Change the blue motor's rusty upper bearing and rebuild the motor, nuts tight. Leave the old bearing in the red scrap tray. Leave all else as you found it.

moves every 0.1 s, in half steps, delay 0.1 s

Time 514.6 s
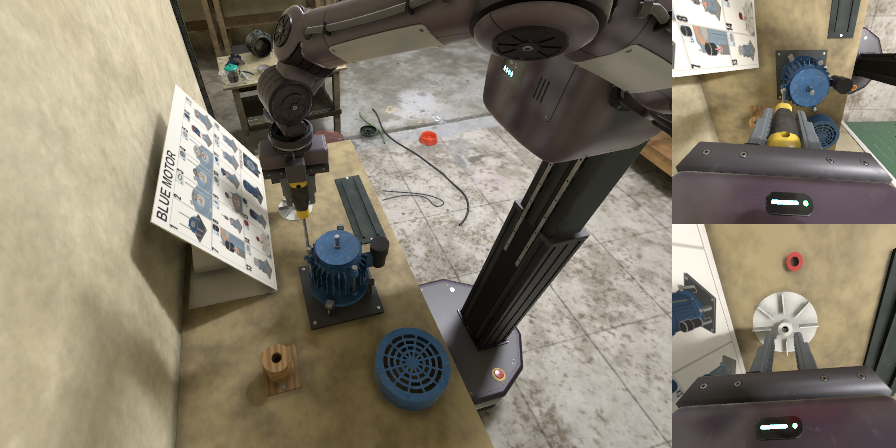C548 R459692449500600500597500524026e510572475 L479618369500600502599500515031e540521329

L508502497500620500500e500492517
L508502497500618500500e496502510
L505502494500616500500e496504507
L505502494500616500500e497506506
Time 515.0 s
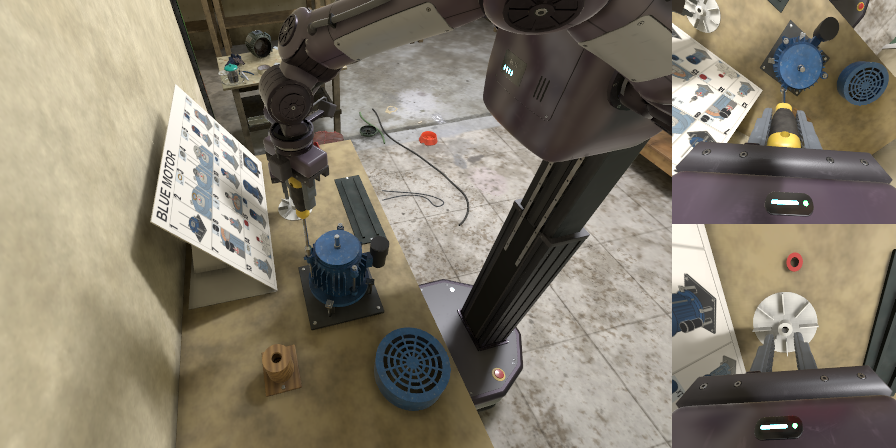C548 R459692449500600500597500524026e510572475 L480618369501600501565500424031e541516333

L505502494500618500500e496508504
L504502493500618500500e497506503
L504502493500618500500e497504506
L503502494501618501500e497504503
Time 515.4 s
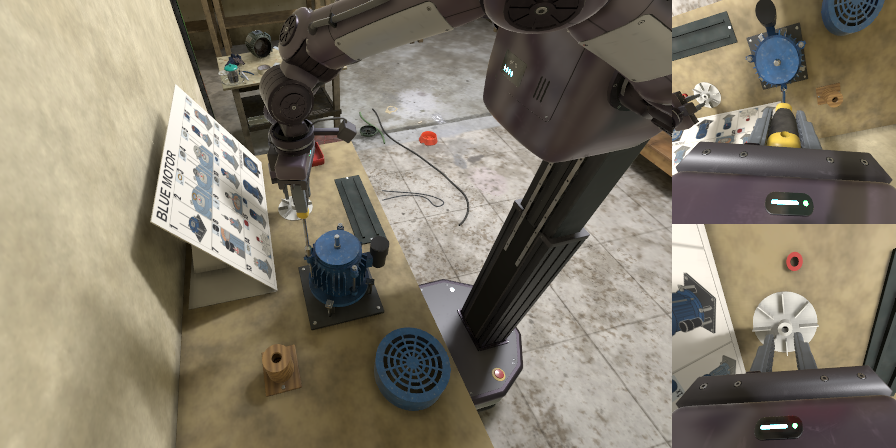C548 R459692449500600500597500524026e510572475 L480618368502600499492500400031e541516333

L501502493500618500500e494508503
L500502494500618500500e493512502
L498502496500616500500e494512500
L500502497500616500500e496510502
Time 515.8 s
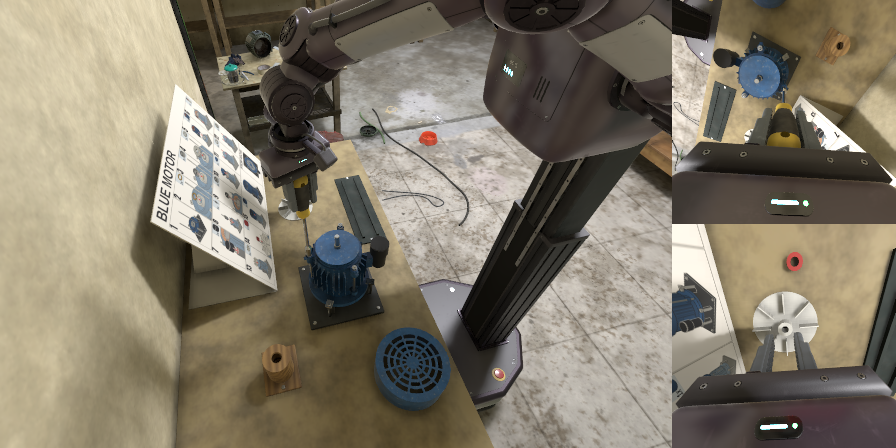C548 R459692449500600500597500524026e510572475 L479619367501600498412500453031e541516333

L500502497501618501500e496506504
L499502499503618500500e496504504
L500502500501618499500
L501502501500610500500
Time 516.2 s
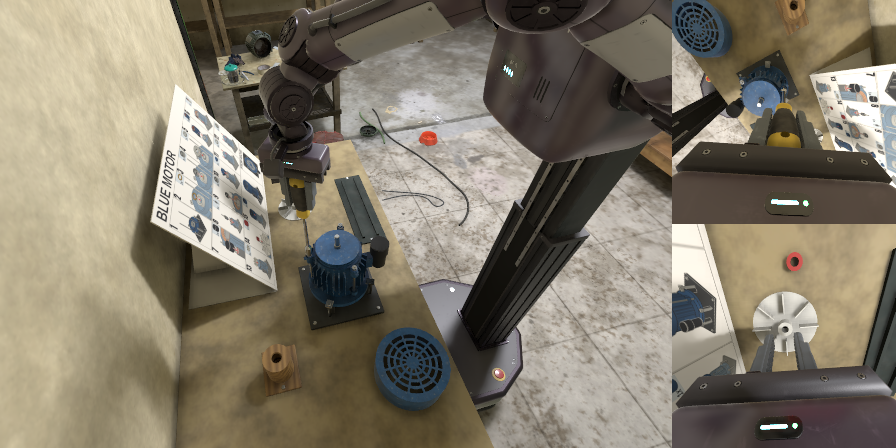C548 R459692449500600500597500524026e510572475 L478619367499600499408500539031e541516333

L501502501500568500500
L503502500500524500500
hold
hold
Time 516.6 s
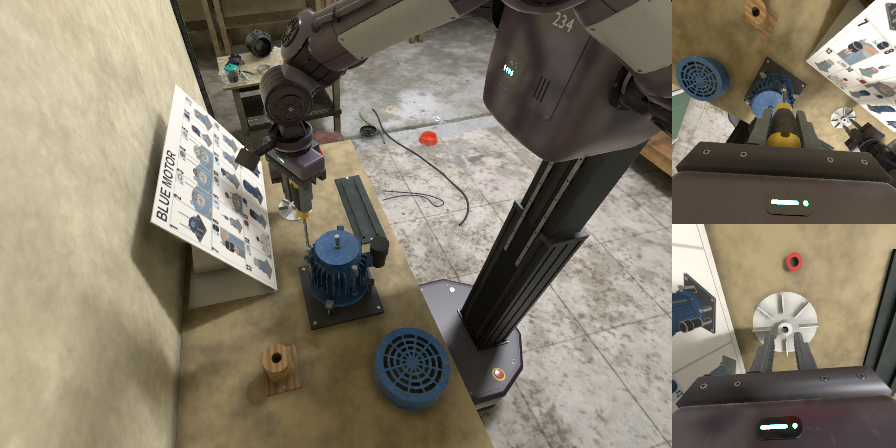C548 R459692449500600500597500524026e510572475 L478619368499600499432500574031e543513336

L504498498
L504494498500490500500
L506490497500450500500
L506490497501406501500e487530476
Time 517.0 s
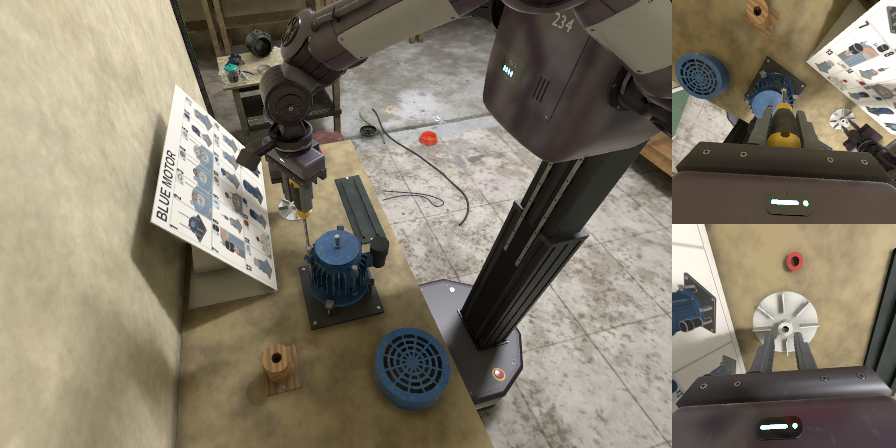C548 R459692449500600500597500524026e510572475 L478618367499600499427500568031e543513336

L507494498501384501500e479546467
L508496497500382500500
L508498497500384500500
L508498500500384500500
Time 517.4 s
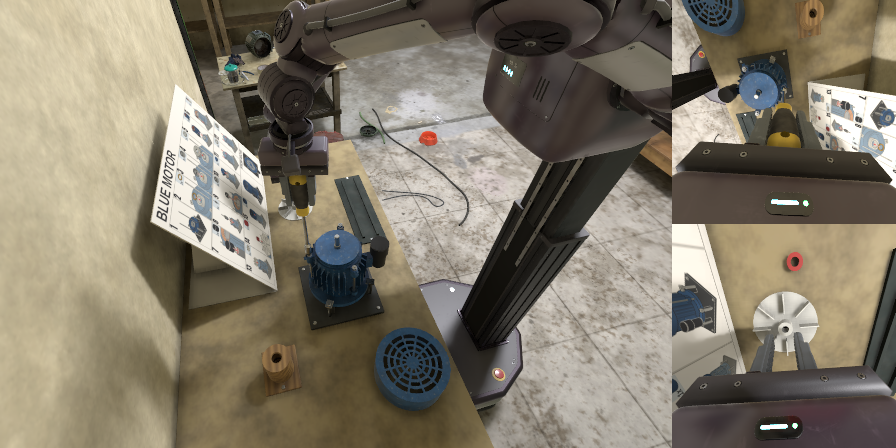C548 R459692449500600500597500524026e510572475 L479617367500600499401500490031e540520329

L507498501500382500500e489530495
L507498501500382500500
L507498501500382500500e491524497
L506498500500382500500e496510504
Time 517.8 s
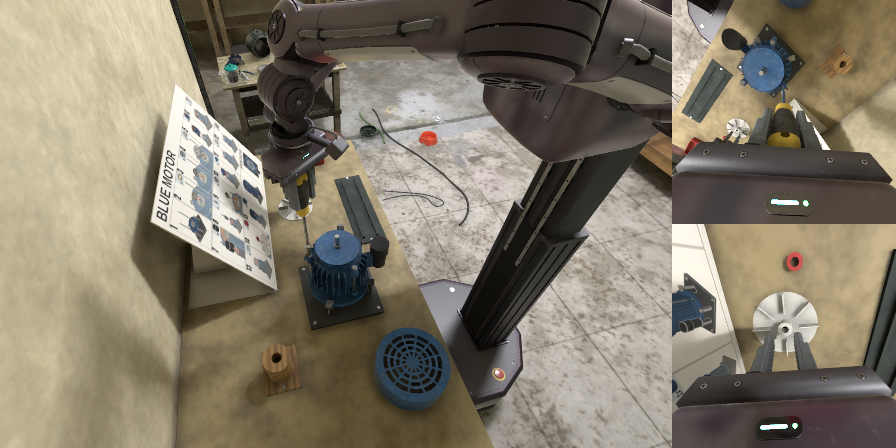C548 R459692449500600500597500524026e510572475 L480617368501600499446500416031e538526326

L504500501500384500500e497504509
L504498504499384501500e496506507
L504498504499382501500e496506507
L503498503500382500500e497502509
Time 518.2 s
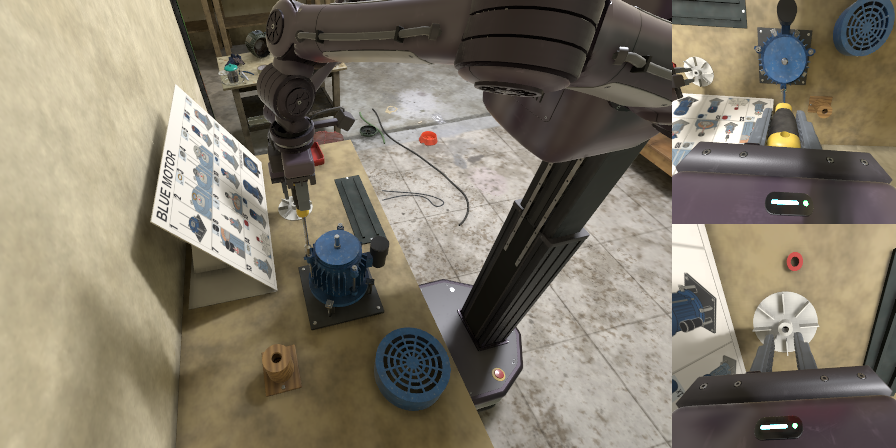C548 R459692449500600500597500524026e510572475 L480617368502600500520499402031e538527325

L501498501500382500500e497506506
L500498500500382500500e497508503
L499500499500382500500e497504506
L499498499500382500500e496506507
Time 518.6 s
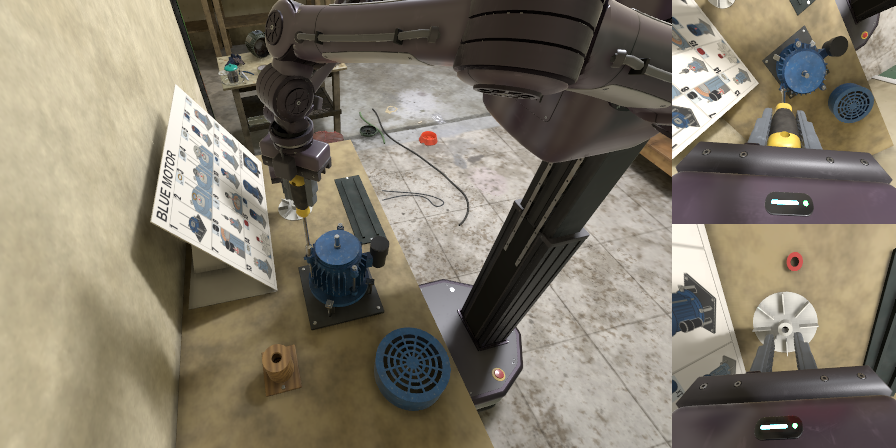C548 R459692449500600500597500524026e510572475 L479617369501600501594499465031e538527325

L499496499499384501500e497506506
L500498497499384501500e497506506
L501498496500382500500e496506507
L501498496500382500500e497506506
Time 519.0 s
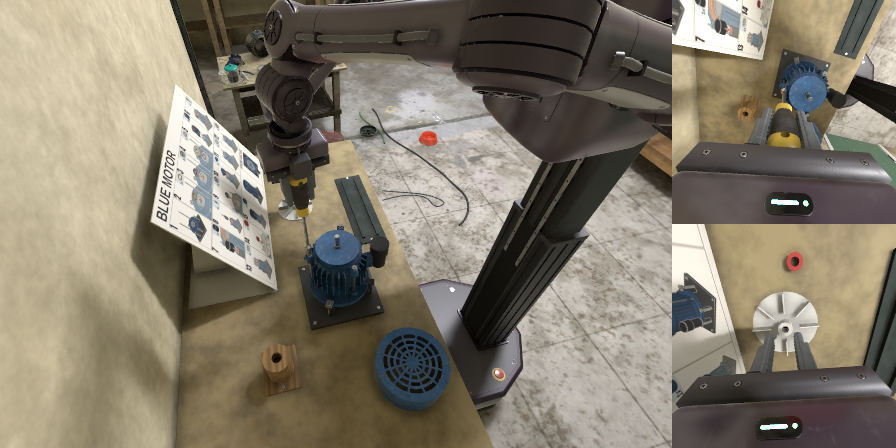C548 R459692449500600500597500524026e510572475 L478617369500600501586500551031e538528325

L501498496500382500500e497502509
L503498494500382500500e499504504
L503498494501382501500e497504503
L505500494501390501500
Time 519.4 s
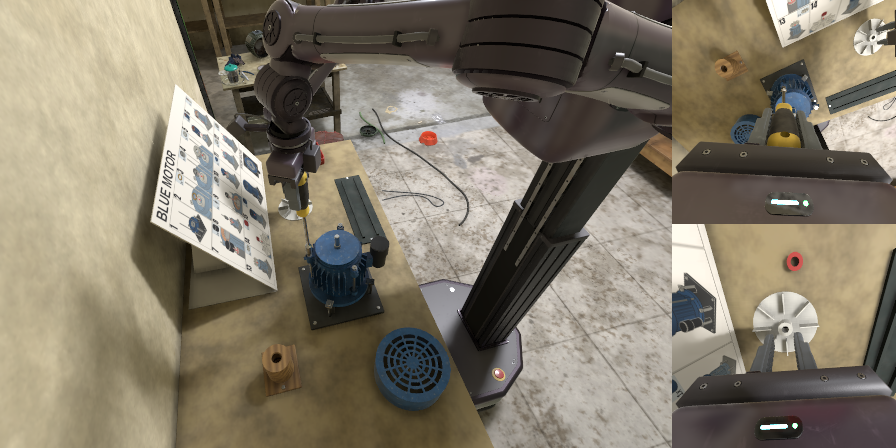C548 R459692449500600500597500524026e510572475 L478617369499600500525500597031e538528325

L505504494500432500500
L506510497500484500500
L503508503500546500500
L504502504500594500500e501480523
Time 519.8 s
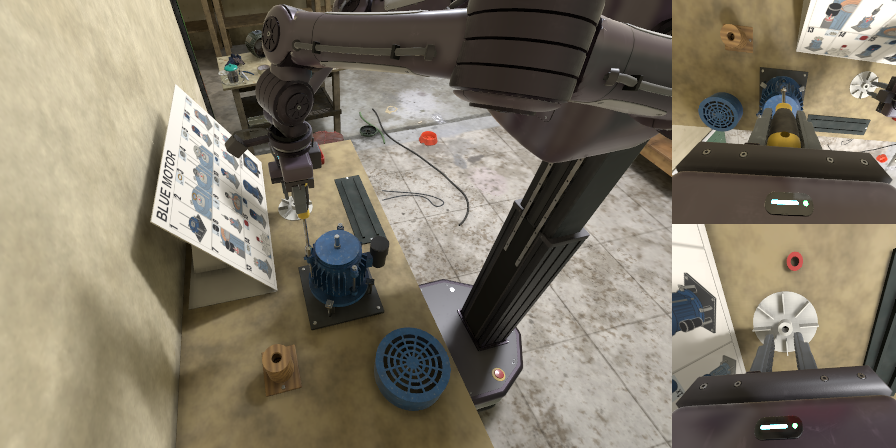C548 R459692449500600500597500524026e510572475 L478618368499600500479500598031e537530324

L506502503500614500500
L506502503500620500500
L506502503500620500500
L507502501500618500500
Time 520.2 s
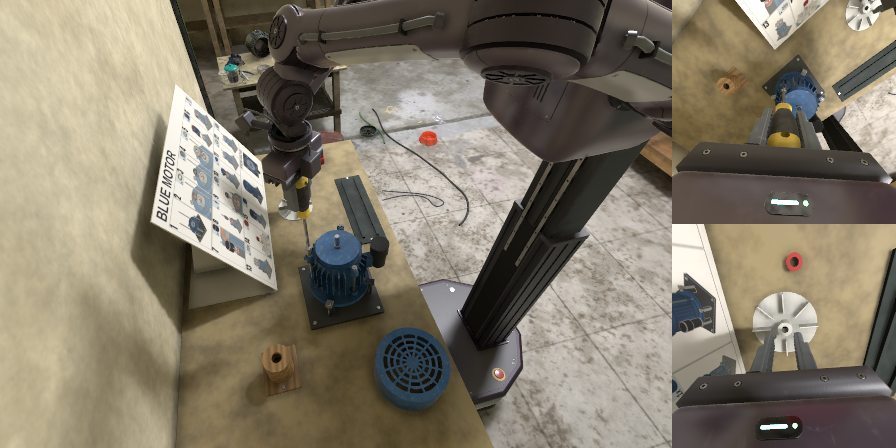C548 R459692449500600500597500524026e510572475 L478618369499600501551500586031e538525327

L508502500500618500500
L508502500500618500500e506476528
L508502500500618500500
L507502498500618500500e502488521
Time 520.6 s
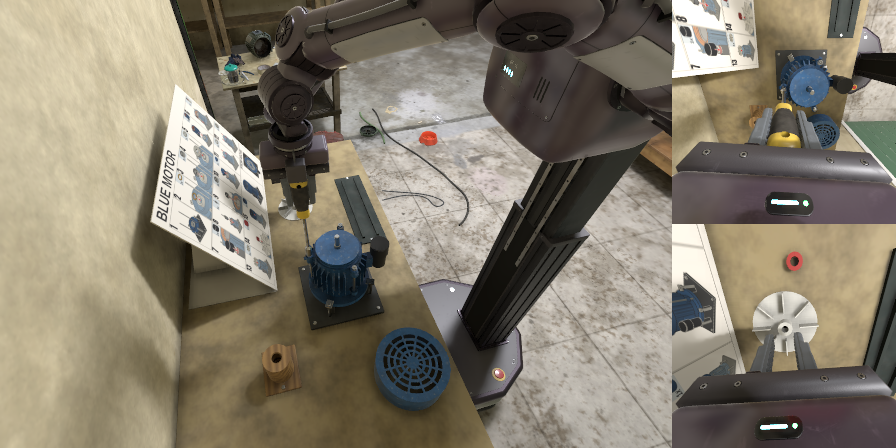C548 R459692449500600500597500524026e510572475 L479618369500600501600500503031e540519330

L508502497500618500500e497500511
L507502496500618500500e496506507
L505502494500618500500e496506507
L505502494500618500500e495506506
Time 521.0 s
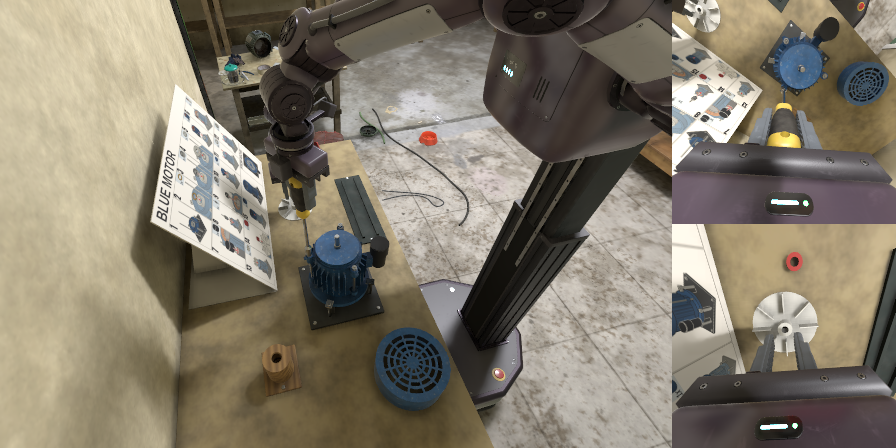C548 R459692449500600500597500524026e510572475 L480619369501600501573500432031e541517332

L505502494500616500500e496504507
L504500493500616500500e497504506
L504498493500618500500e497506506
L503498494500618500500e496508502
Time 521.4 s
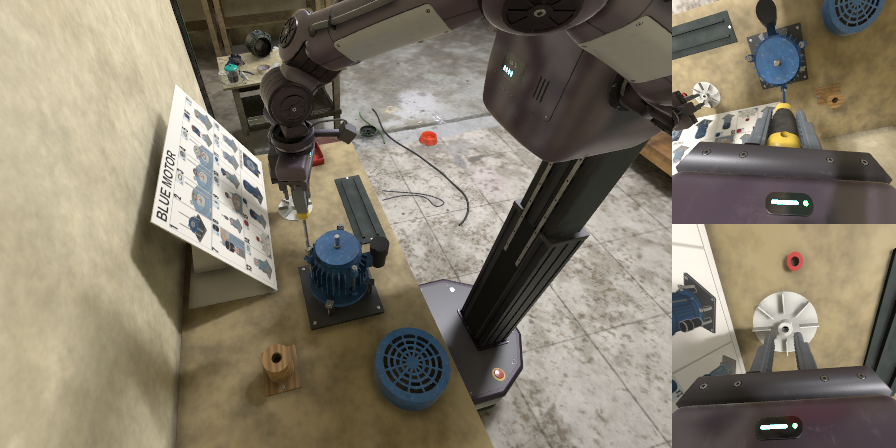C548 R459692449500600500597500524026e510572475 L480619368502600500493500400031e541516333

L500498494500620500500e496506504
L500498494500620500500e497502509
L501498496501618501500e497504506
L500498497501618501500e496508502
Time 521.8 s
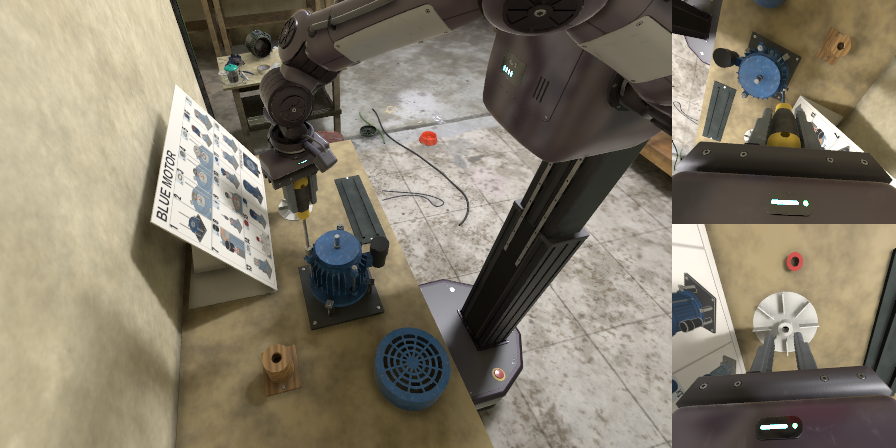C548 R459692449500600500597500524026e510572475 L479619367501600499412500453031e541516333

L499498499500618500500e494510503
L499498499500618500500e496504507
L500498500501618501500e499498510
L501498501501610501500
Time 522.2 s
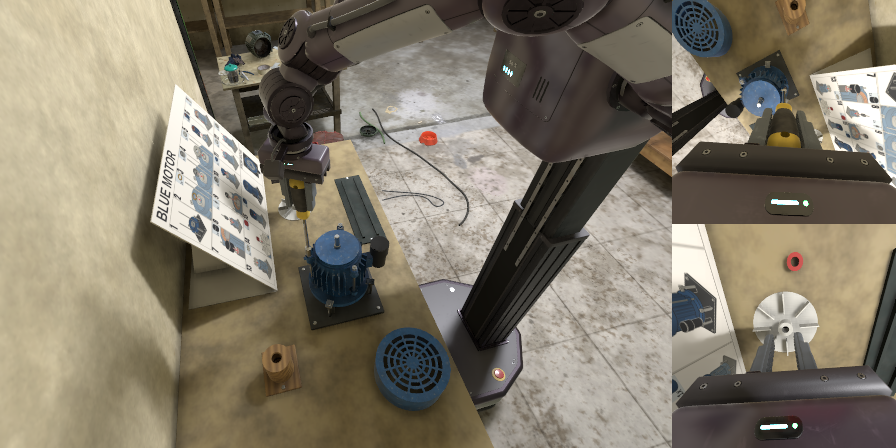C548 R459692449500600500597500524026e510572475 L479619367499600499408500539031e541517333

L501498501500570500500
L503498500500526500500
hold
hold
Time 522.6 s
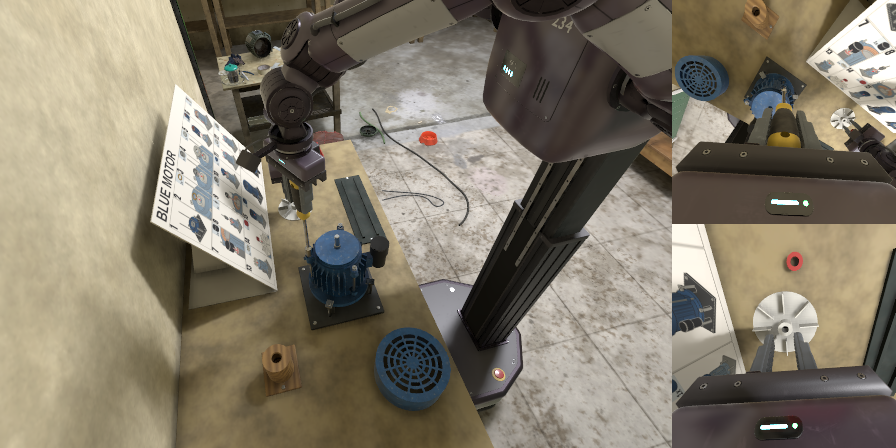C548 R459692449500600500597500524026e510572475 L478619368499600499432500573031e542514335

L504494498
L504490498501492499500
L504486498501454499500
L507486498500412500500
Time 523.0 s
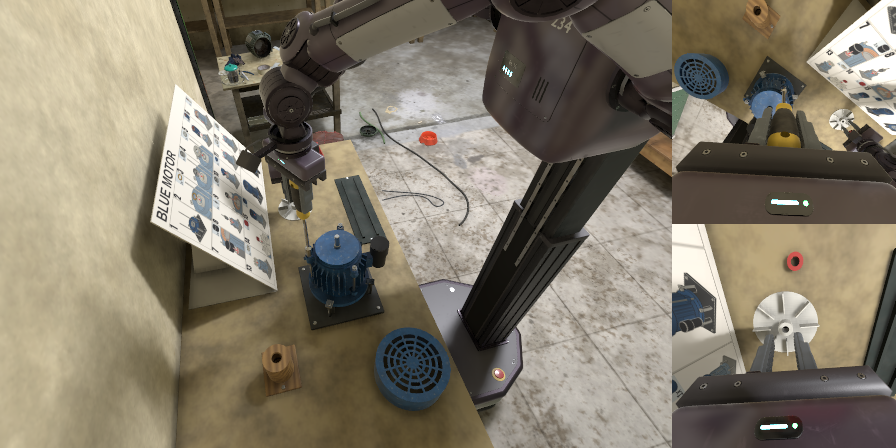C548 R459692449500600500597500524026e510572475 L478619367499600499430500572031e542514335

L508494497500394500500
L508498497500392500500
L507500496500392500500
L507500498500392500500
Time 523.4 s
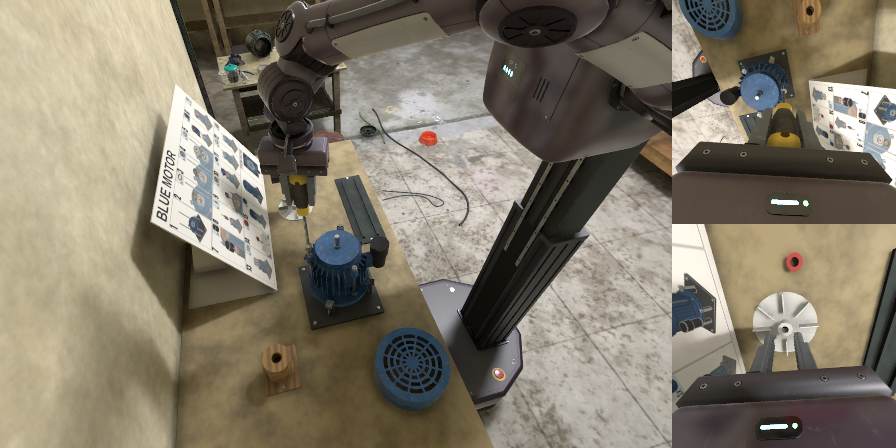C548 R459692449500600500597500524026e510572475 L479617367500600499400500496031e541518330

L508498500500392500500
L507498501500392500500
L507498501500390500500
L507498501500390500500e492520500
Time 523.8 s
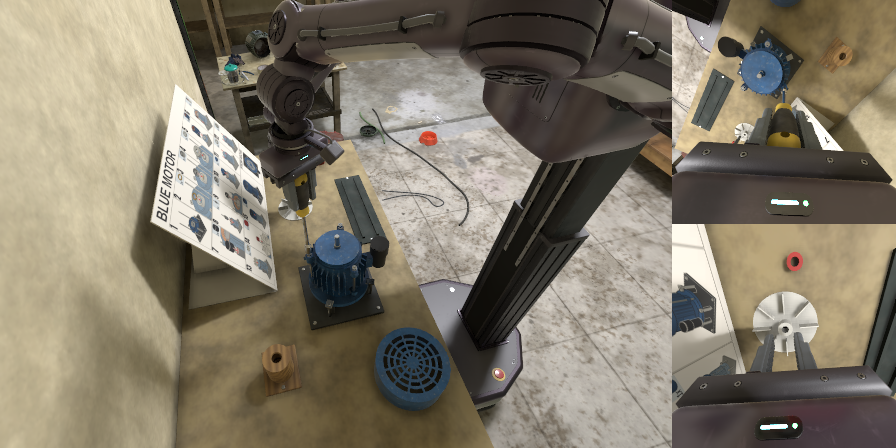C548 R459692449500600500597500524026e510572475 L480617368501600499435500424031e539525326

L507498501500392500500e495510506
L506500503499392501500e496506507
L503498503499390501500e496502510
L503498503500390500500e496506507
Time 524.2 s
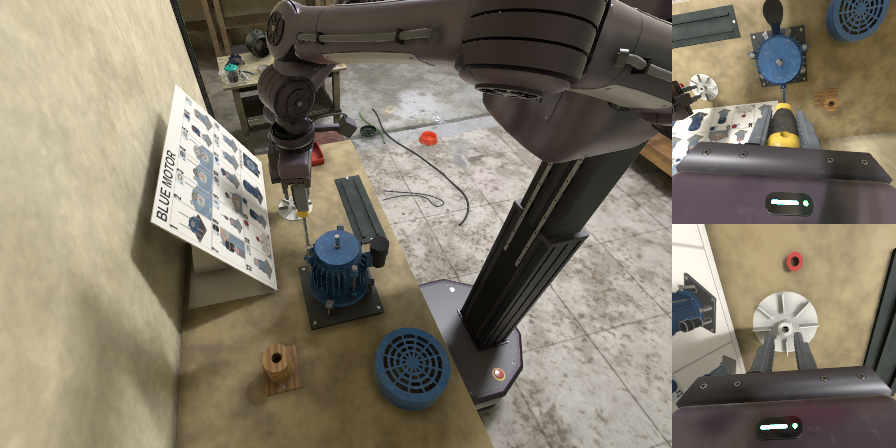C548 R459692449500600500597500524026e510572475 L480617368501600500512499401031e538527325

L501498501500392500500e496508507
L501498501500392500500e496506507
L500496500500390500500e499500507
L500498500500390500500e497506506
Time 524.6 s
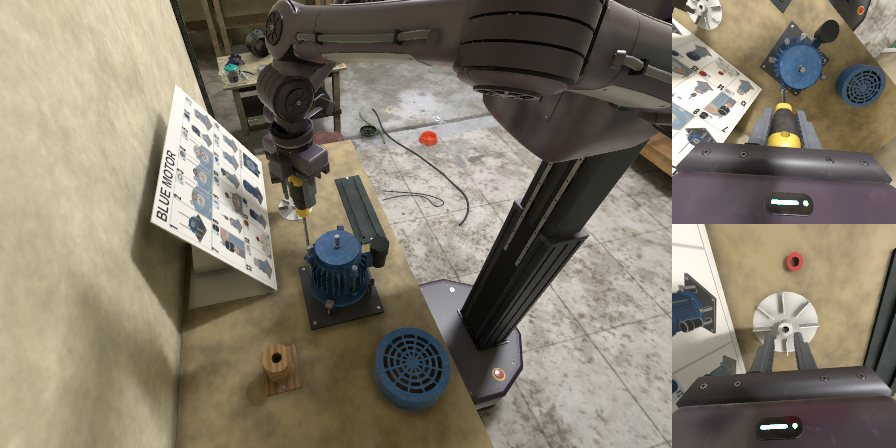C548 R459692449500600500597500524026e510572475 L480617369501600501582499442031e538528325

L500498500500392500500e497506506
L500498497500390500500e497504506
L501498496500390500500e497504506
L501498496500390500500e496508504
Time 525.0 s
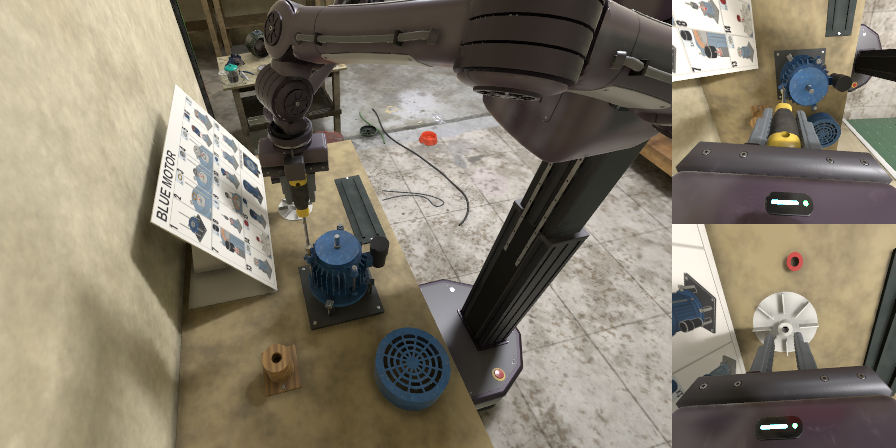C548 R459692449500600500597500524026e510572475 L479617369500600501598499522031e538528325

L501498496500392500500e496506507
L501498496500392500500e497502509
L501498496500390500500e496504507
L504498496500390500500e496504507
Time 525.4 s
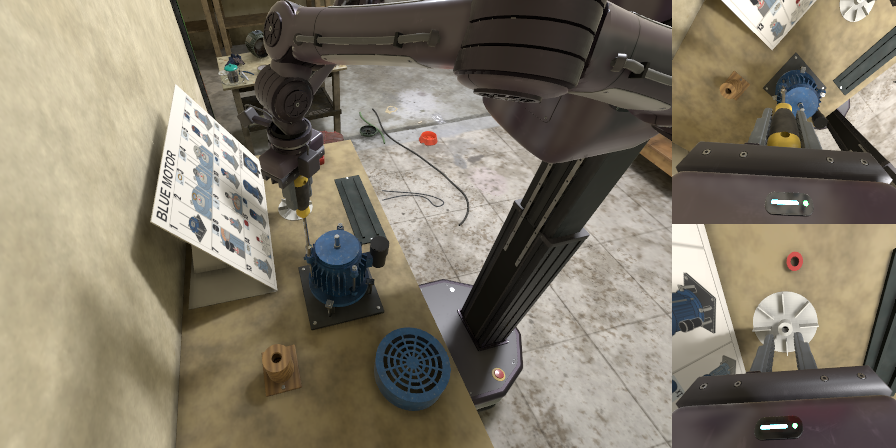C548 R459692449500600500597500524026e510572475 L478617369499600501550499586031e538528325

L504498496500390500500
L504500493500400500500
L505506494500438500500
L504512498500478500500
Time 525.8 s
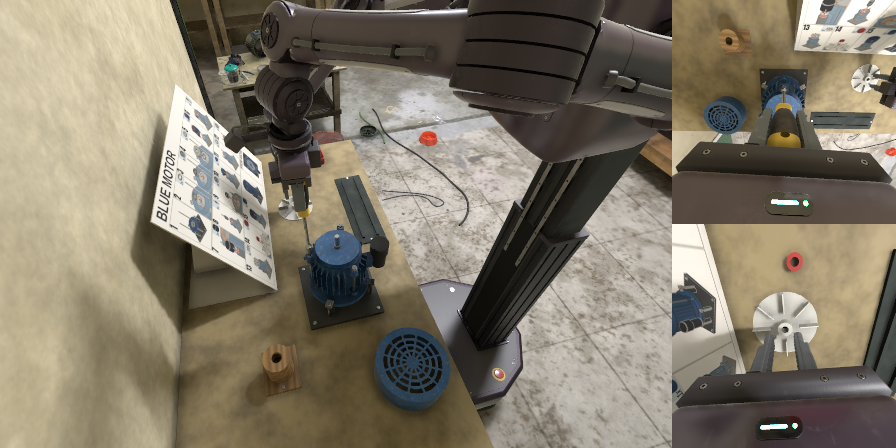C548 R459692449500600500597500524026e510572475 L478618368499600500477500597031e537531324

hold
hold
L504502498
hold
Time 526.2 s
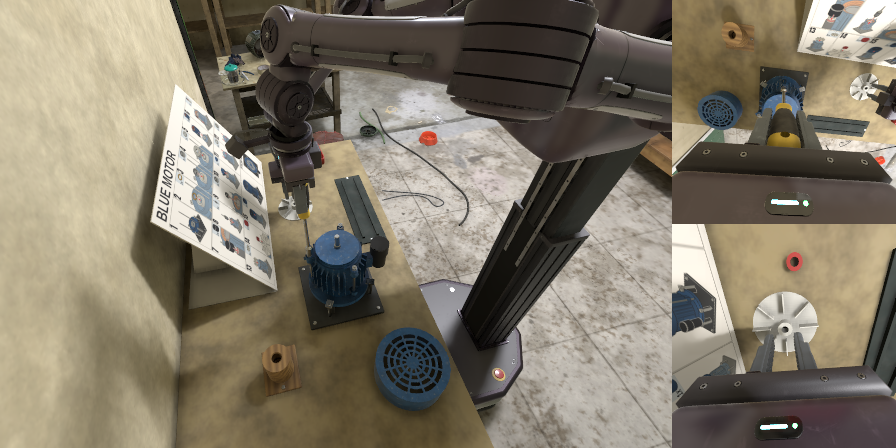C548 R459692449500600500597500524026e510572475 L478619368499600500472500596031e537532324

L504502498500504500500
L503502500500526500500e499496510
L503502500500548500500
L504502501500558500500
L504502501501560501500e500488511
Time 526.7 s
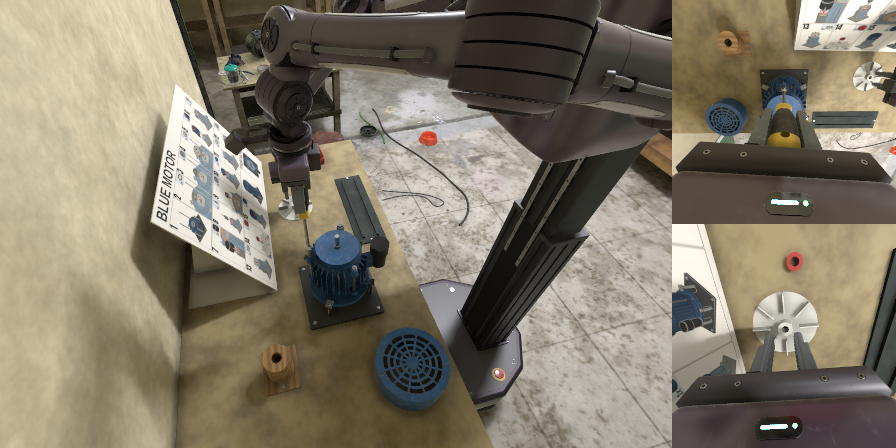C548 R459692449500600500597500524026e510572475 L478619368499600500490500600031e537531324

L504502501503560500500
L506502500501560499500
L506500500500558500500
L507498498500558500500
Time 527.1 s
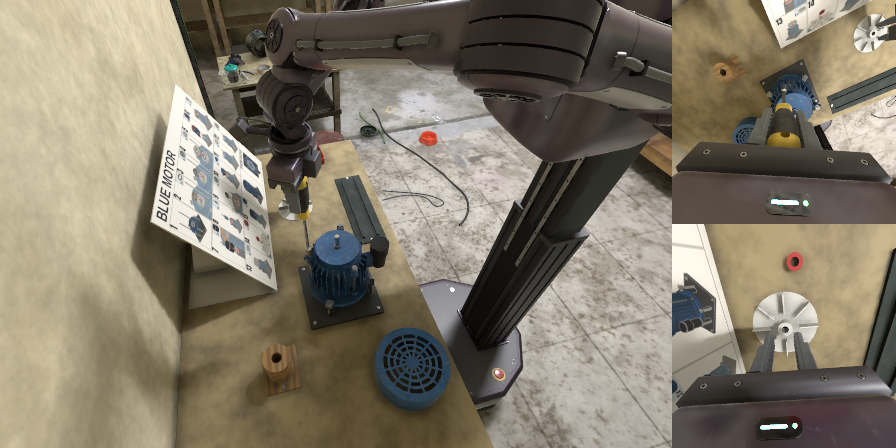C548 R459692449500600500597500524026e510572475 L478619369499600501535499594031e538528325

L508498500500560500500e502486516
L507498501499560499500
L507498501499560499500
L507498498499556499500
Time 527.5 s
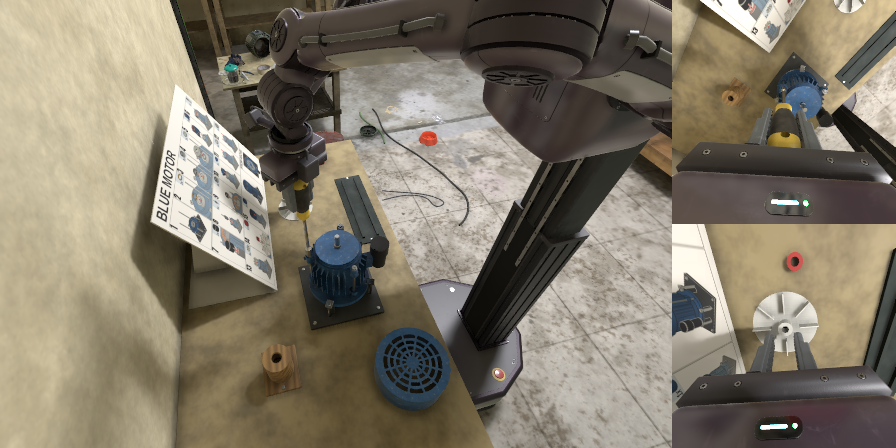C548 R459692449500600500597500524026e510572475 L478619369499600502572500570031e539524326

L507498498500542500500
L507498498500528500500
L506498497499522499500
L506498497500520497500e499496518
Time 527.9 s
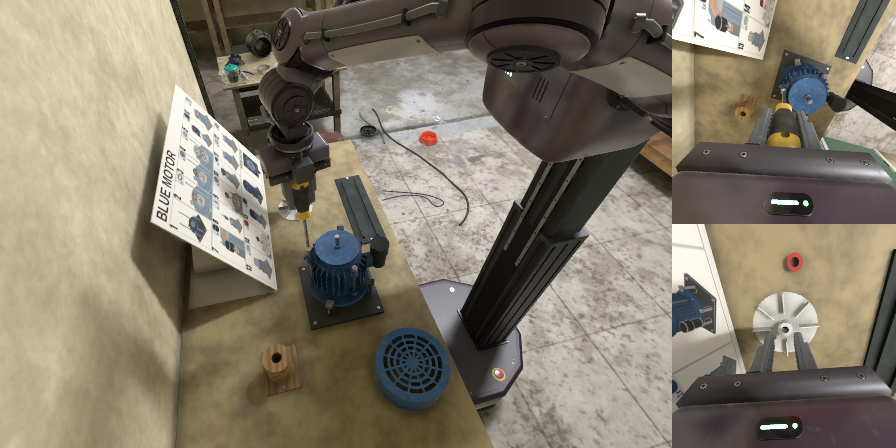C548 R459692449500600500597500524026e510572475 L479619369499600501590500543031e539522327

L506498497499518499500
L506498500499522499500
L507498498499536499500
L507498498500552500500
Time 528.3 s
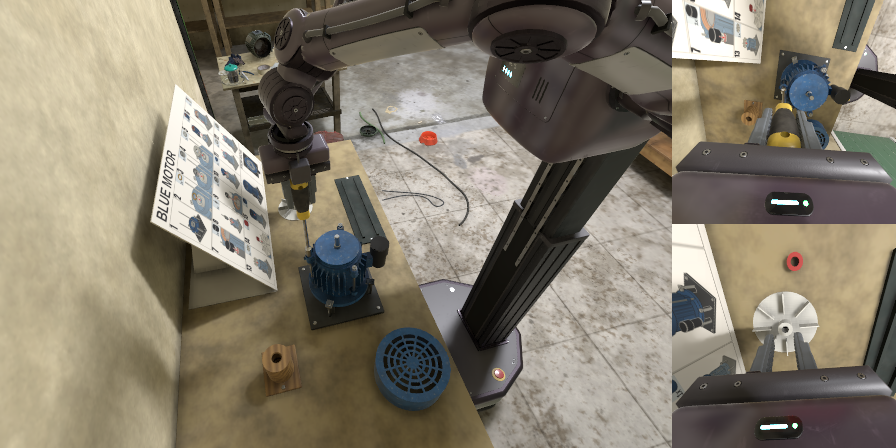C548 R459692449500600500597500524026e510572475 L479619369500600502596500529031e540521329

L507498498500558500500
L507498498499560499500e496502516
L506498497499560499500
L506498497499556499500e495506509
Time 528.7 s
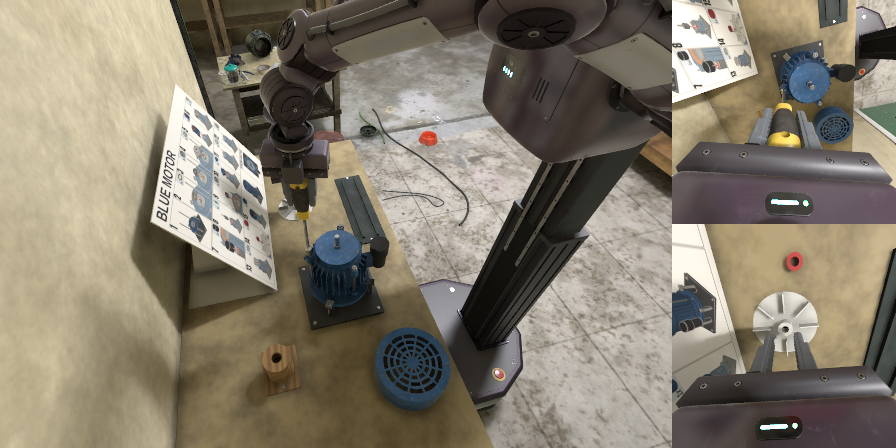C548 R459692449500600500597500524026e510572475 L479619369500600502600500493031e540519330

L506498497500542500500
L504498496500528500500
L504498496500522500500
L506498497499520499500
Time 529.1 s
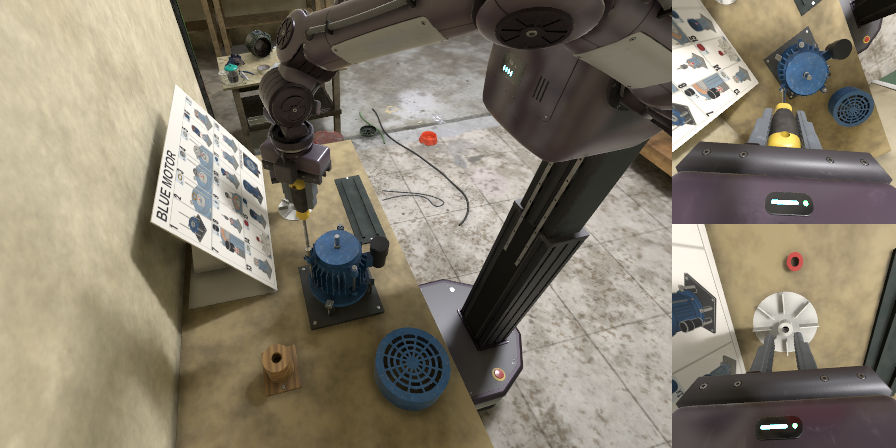C548 R459692449500600500597500524026e510572475 L479619369501600501590500457031e540519331

L504498498497520500500e495510506
L504498498497520500500
L504498496500520500500
L504498496500520500500
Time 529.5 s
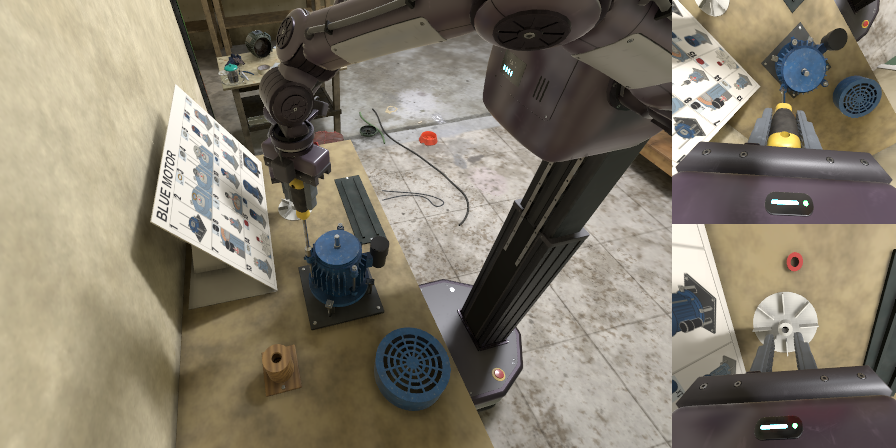C548 R459692449500600500597500524026e510572475 L479619369501600501583499444031e540519331

L504498496500520500500
L506498497499520501500
L506498497499520501500e494510503
L504498496497524500500
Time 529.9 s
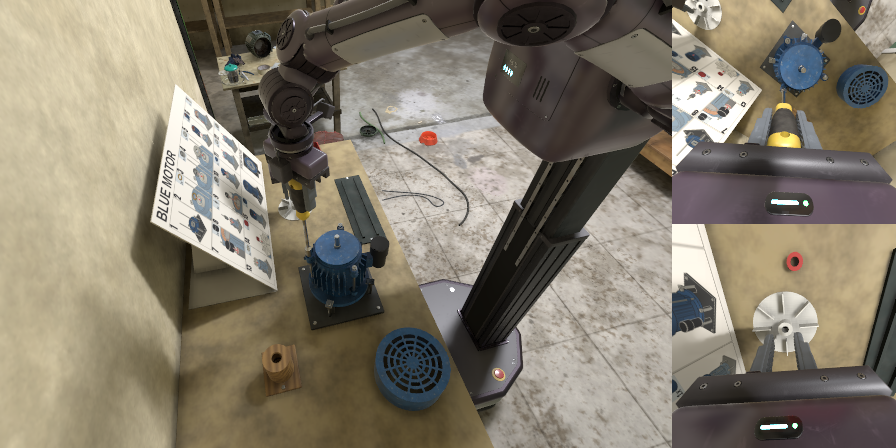C548 R459692449500600500597500524026e510572475 L480619369501600501574500432031e541518331

L504498496499538499500
L505498494500552500500e497504509
L507498496499558501500e496506504
L505498494499558501500e495508506
